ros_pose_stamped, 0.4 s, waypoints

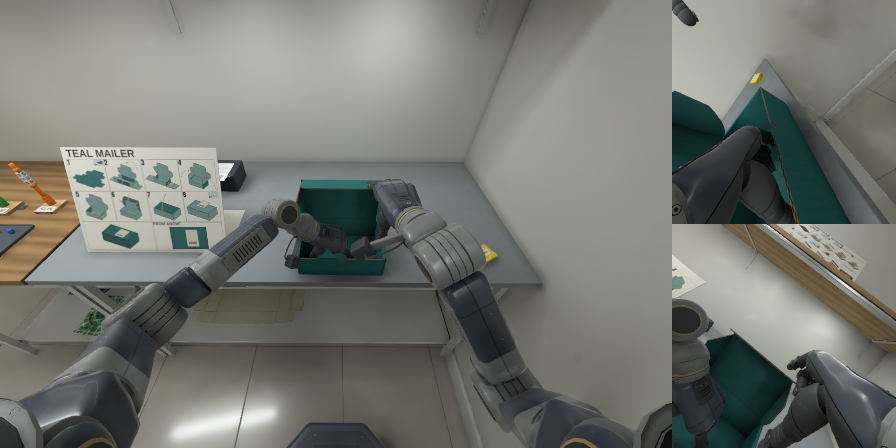R 516 -83 1034, 57 12 -82, 80 17 58, 72, tips 15 -12 123, 15 106 123, 6 43 74, -10 40 66, -21 39 59. L 554 11 814, 22 0 -98, -2 100 0, 70, tips 15 11 122, 16 -104 124, 6 -44 74, -10 -40 66, -22 -39 59. Base. Camera 110 0 1396, 71 0 -71, 1 -100 0
right_pose: {position: {x: 0.5163, y: -0.0832, z: 1.0338}, orientation: {x: 0.598, y: 0.741, z: 0.236, w: 0.191}}
right_gripper: {position: 0.0721}
right_thumb: {thumb_x: 0.0149, thumb_y: -0.0124, thumb_z: 0.1229}
right_index: {index_x: 0.0152, index_y: 0.1061, index_z: 0.1235}
right_middle: {middle_x: 0.0060, middle_y: 0.0433, middle_z: 0.0742}
right_ring: {ring_x: -0.0099, ring_y: 0.0403, ring_z: 0.0659}
right_little: {little_x: -0.0215, little_y: 0.0387, little_z: 0.0592}
left_pose: {position: {x: 0.5545, y: 0.0109, z: 0.8138}, orientation: {x: -0.009, y: 0.994, z: -0.001, w: 0.110}}
left_gripper: {position: 0.0701}
left_thumb: {thumb_x: 0.0150, thumb_y: 0.0114, thumb_z: 0.1222}
left_index: {index_x: 0.0158, index_y: -0.1038, index_z: 0.1242}
left_middle: {middle_x: 0.0064, middle_y: -0.0437, middle_z: 0.0742}
left_ring: {ring_x: -0.0097, ring_y: -0.0401, ring_z: 0.0660}
left_little: {little_x: -0.0215, little_y: -0.0390, little_z: 0.0592}
base: {forward: 0.0000, left: 0.0000, turn_left: 0.000}

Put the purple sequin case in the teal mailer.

right_pose: {position: {x: 0.5075, y: -0.0891, z: 1.0310}, orientation: {x: 0.590, y: 0.752, z: 0.230, w: 0.184}}
right_gripper: {position: 0.0719}
right_thumb: {thumb_x: 0.0148, thumb_y: -0.0125, thumb_z: 0.1232}
right_index: {index_x: 0.0152, index_y: 0.1059, index_z: 0.1233}
right_ring: {ring_x: -0.0099, ring_y: 0.0404, ring_z: 0.0660}
right_little: {little_x: -0.0212, little_y: 0.0395, little_z: 0.0596}
left_pose: {position: {x: 0.5538, y: 0.0149, z: 0.8088}, orientation: {x: -0.006, y: 0.995, z: 0.005, w: 0.103}}
left_gripper: {position: 0.0563}
left_thumb: {thumb_x: 0.0168, thumb_y: 0.0013, thumb_z: 0.1252}
left_index: {index_x: 0.0162, index_y: -0.0918, index_z: 0.1271}
left_middle: {middle_x: 0.0057, middle_y: -0.0436, middle_z: 0.0743}
left_ring: {ring_x: -0.0097, ring_y: -0.0401, ring_z: 0.0661}
left_little: {little_x: -0.0206, little_y: -0.0386, little_z: 0.0593}
base: {forward: -0.0001, left: 0.0001, turn_left: 0.000}
